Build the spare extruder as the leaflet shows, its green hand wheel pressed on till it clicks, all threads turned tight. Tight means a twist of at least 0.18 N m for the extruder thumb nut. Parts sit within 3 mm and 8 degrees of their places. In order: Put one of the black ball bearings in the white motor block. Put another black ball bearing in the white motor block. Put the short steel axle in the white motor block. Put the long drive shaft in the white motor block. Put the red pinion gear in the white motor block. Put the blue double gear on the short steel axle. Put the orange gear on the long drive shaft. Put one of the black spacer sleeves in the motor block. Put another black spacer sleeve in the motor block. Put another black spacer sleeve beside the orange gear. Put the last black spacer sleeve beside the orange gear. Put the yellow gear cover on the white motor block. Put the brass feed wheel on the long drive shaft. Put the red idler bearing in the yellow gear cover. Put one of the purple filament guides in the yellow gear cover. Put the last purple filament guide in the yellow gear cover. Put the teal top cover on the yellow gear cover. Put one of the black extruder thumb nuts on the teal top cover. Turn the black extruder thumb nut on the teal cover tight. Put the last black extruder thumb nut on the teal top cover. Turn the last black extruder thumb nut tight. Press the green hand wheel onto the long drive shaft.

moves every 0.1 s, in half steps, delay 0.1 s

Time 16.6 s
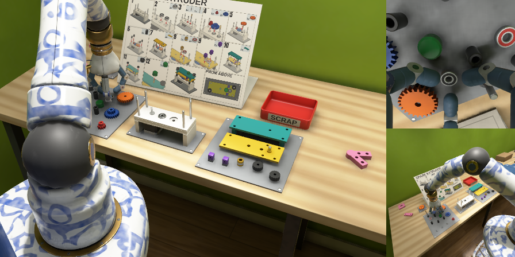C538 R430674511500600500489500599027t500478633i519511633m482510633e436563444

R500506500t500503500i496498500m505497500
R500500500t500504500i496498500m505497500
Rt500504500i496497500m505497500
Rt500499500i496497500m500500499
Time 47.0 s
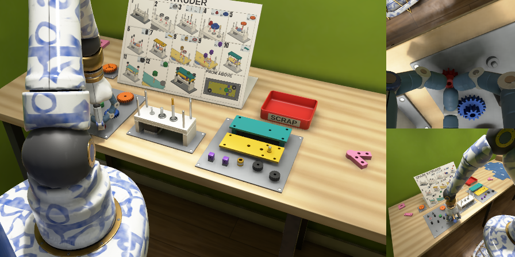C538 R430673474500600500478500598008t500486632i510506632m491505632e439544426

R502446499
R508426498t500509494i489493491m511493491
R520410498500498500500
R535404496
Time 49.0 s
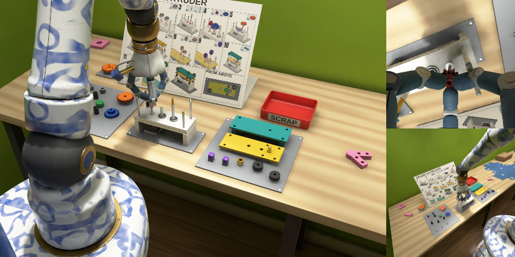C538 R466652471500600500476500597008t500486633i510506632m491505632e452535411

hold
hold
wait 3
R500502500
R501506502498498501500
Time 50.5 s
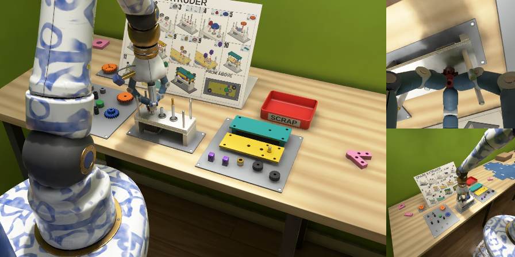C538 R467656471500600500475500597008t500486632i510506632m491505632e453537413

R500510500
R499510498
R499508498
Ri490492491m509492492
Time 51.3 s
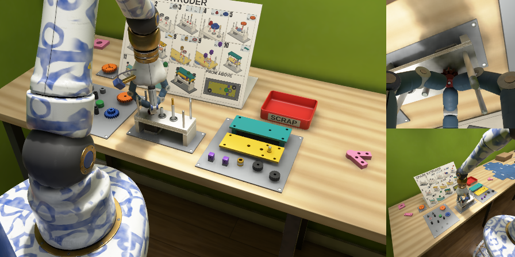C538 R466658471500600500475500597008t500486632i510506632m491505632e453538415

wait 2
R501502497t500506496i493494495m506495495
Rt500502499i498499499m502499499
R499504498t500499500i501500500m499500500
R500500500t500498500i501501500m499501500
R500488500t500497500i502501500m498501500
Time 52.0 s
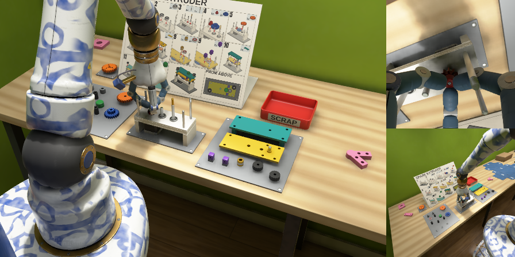C538 R466658471500600500475500597009t500486632i510506632m490505632e453538415

R500472500t500496500i503502500m497502500
R499456498t500493500i507504500m492505500
R500448500t500488501i512507500m488507500
R500440500t500490501m488507501
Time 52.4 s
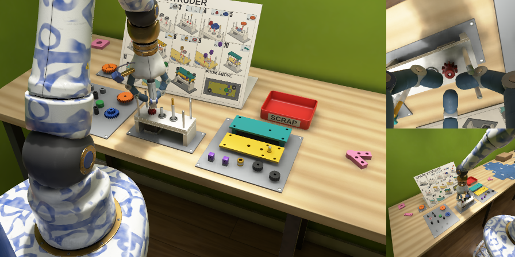C538 R466652471500600500475500597019t500480632i514509632m486508632e452536412

R497438502500498500500t500494500
R473454514498488501500
R447474529498476501500
R434498537500468500500
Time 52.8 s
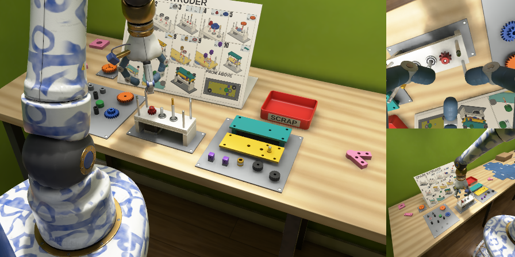C538 R463641473500600500470500595039t500472632i523514632m476514633e450533406

R432514538500464500500i501500500
R430524539500462500500
R430532539500462500500
R435538536501464502500
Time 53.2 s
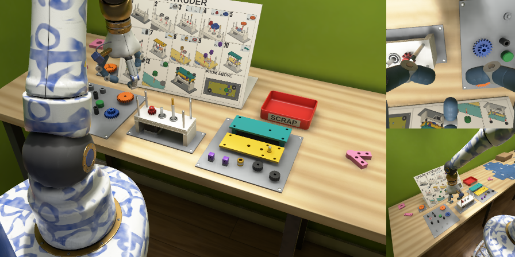C538 R449644481500600499447501585040t500472632i524514632m476514633e448536412

R440546533501464502500
R452558526501464502500
R463568520500464500500
R478568513502468499500
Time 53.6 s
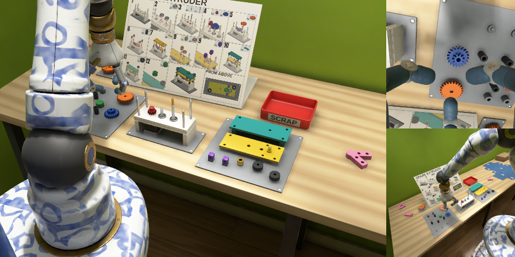C538 R437655487500600499426501568040t500472632i524514632m476514633e446541422

R488562507503476501500
R497546502501488502500
R500530500500496500500
R502514499
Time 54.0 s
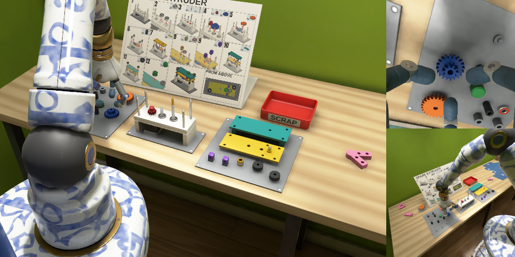C538 R435667489500600499417500556040t500472632i524514632m476514633e446547430

hold
hold
hold
R498508501t500503500i498499500m503498499
R498516501t500505500i496498500m505497499
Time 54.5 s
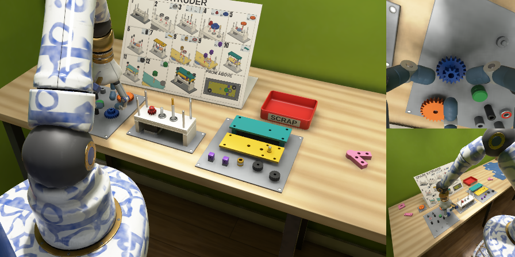C538 R435668489500600499417500556040t500472632i524514632m476514633e446548431

R498522501
R498520501503500501500t500504500i496498500m504498500
R498516501i496498500m504498500
R500510500t500503500i496498500m504498500
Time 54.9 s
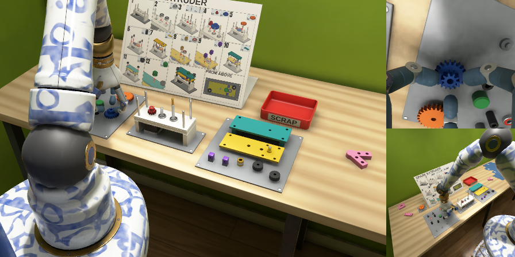C538 R435672489500600500417500556030t500477632i521512632m480511632e446550433

R500506500t500503500i496498500m504498500
Rt500503500i496498500m504498500
Rt500504500i496498500m504498500
Rt500504500i496498500m504498500
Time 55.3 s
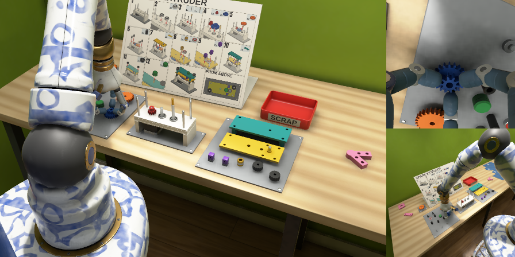C538 R435673489500600501417499556022t500480632i516510632m484509632e446551434

Rt500499500i500499500m500499500
Rt500502498i496497497m504497497
Rt500506495i491494493m509495493
Rt500509494i488493491m512494491
Rt500507496i490495494m509495494
Rt500508495i490494493m510495493
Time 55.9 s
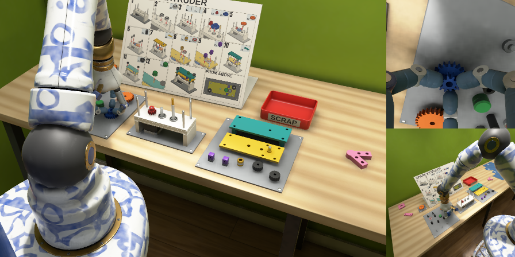C538 R435673489500600501417499556017t500482632i514508632m487508632e446551434

R500498500i489494493m511494493
R500486500t500509494i489493492
R500470500
R503448498500492500500
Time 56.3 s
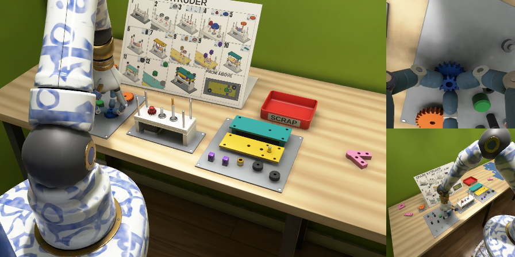C538 R435672489500600501417499556017t500482632i514508632m486507632e446550433

R507430496500484500500
R519416489500476500500
R530412480500470500500
R548418472499466498500
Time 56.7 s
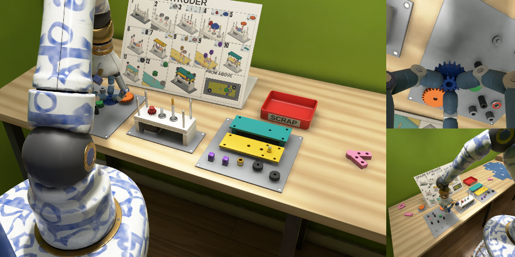C538 R436659488500600501412499548017t500482632i514508632m486507632e448544425

R562430463499466498500
R573444459497466499500
R580456455498466501500
R584468453500466500500
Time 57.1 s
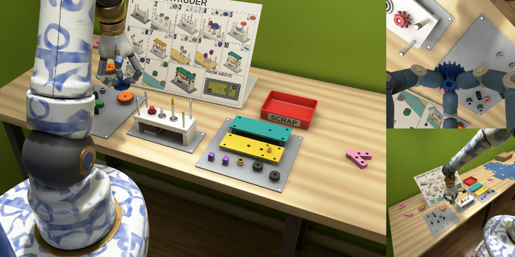C538 R448644481500600501403499525017t500482632i514508632m486507632e452536412

R585480452499466498500
R584500453499466498500
R575522458499468498500
R553540471499476498500
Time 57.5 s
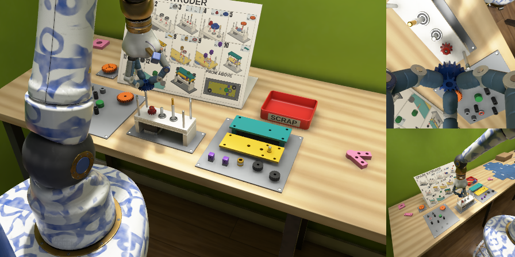C538 R465640472499600501400499501017t500482632i514508632m486507632e456533403

R527546486499484498500
R510540497
R502526499500498500500
R499516498
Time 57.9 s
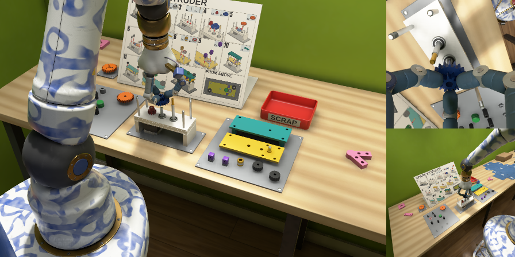C538 R473648468499600501401499488017t500482632i514508632m486507632e460534404

R500508500
R500504500
hold
hold
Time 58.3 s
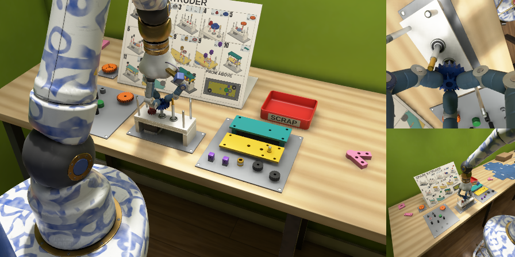C538 R473651467499600501401499488017t500482632i514508632m486507632e461535406

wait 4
R499502503
R499504503500498500500
R499508503
R501510502500498500500
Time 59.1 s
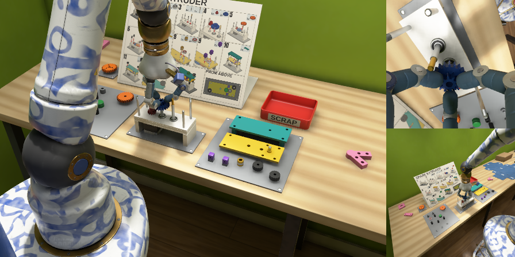C538 R473651468499600501401499487017t500482632i514508632m486507632e461535406

R500512500
R500512500
R500510500i490492493
R500510500
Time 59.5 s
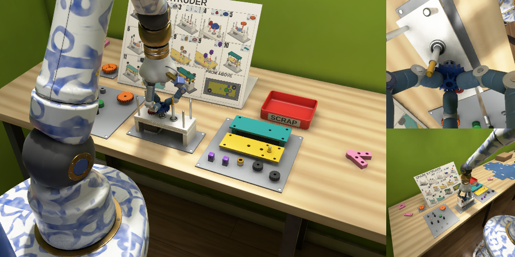C538 R473654468499600501401499487017t500482632i514508632m486507632e462536407

R500512500
R500512500
R502512499
R502510499
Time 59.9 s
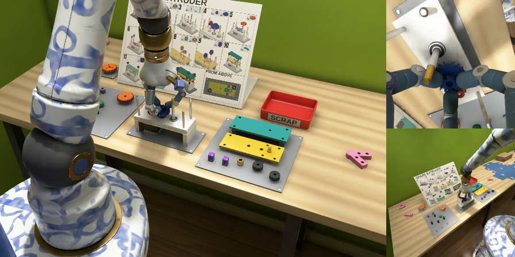C538 R473656468499600501401499487017t500482632i515508632m487508632e463537409

R500510500
R500512500
R500510500
hold
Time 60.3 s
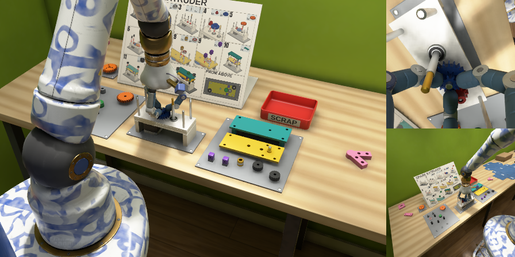C538 R473659468499600501401499487017t500481633i514508632m487507632e464538410

R500500500500500500500
hold
hold
hold
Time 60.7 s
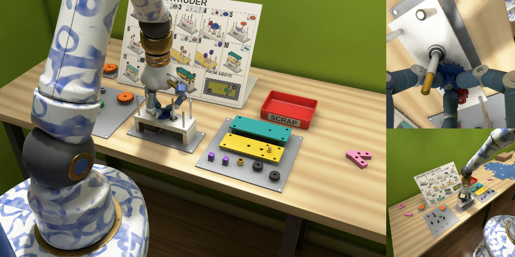C538 R473659468499600501401499487017t500481633i515508632m487507632e464538410

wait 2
R500502500i490493493m509495494
R500504500t500504497i495497497m504498497
Rt500499500i500500501m500500501
R500500500i501500500m499501500
R499484498t500498500i502501500m498501500
R499466498t500497500i503501500m498502500
